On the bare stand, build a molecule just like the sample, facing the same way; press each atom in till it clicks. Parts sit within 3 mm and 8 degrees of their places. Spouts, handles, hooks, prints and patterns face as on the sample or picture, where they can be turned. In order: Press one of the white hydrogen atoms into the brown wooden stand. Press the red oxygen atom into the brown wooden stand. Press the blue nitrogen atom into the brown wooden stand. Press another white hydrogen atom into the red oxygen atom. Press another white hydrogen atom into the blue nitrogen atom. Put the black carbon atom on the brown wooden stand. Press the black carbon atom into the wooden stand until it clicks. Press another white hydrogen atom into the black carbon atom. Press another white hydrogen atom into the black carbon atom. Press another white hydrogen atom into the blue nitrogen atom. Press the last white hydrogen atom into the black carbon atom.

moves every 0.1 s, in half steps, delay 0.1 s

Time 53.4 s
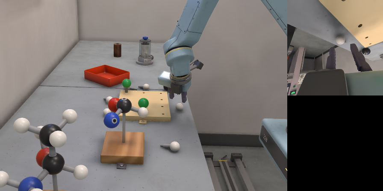C522 R540607508518592536416495554036e563489469

R504522509
R505530512
R507534512
R505530512
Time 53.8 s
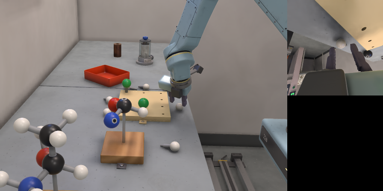C522 R541613510518592536416495554036e559493470

R504526509
R502516509
R500510506
R499504504500502500500
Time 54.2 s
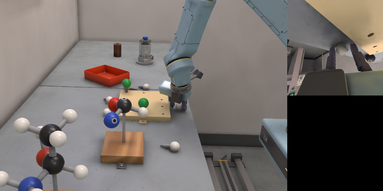C522 R541617512518592536416495554036e556496471

R498500501
hold
hold
R500500500500500500464
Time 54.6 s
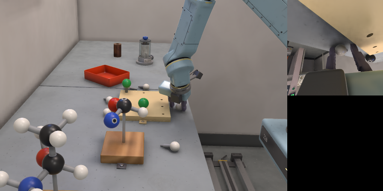C522 R541617512518592536416495555036e556496472

hold
hold
hold
hold
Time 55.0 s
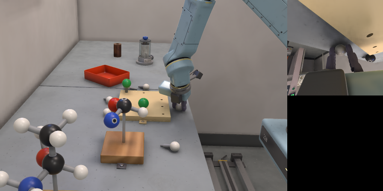C522 R541617512518592536416495555025e556496472

hold
hold
hold
R499488498498506501500
R495476494494512505500
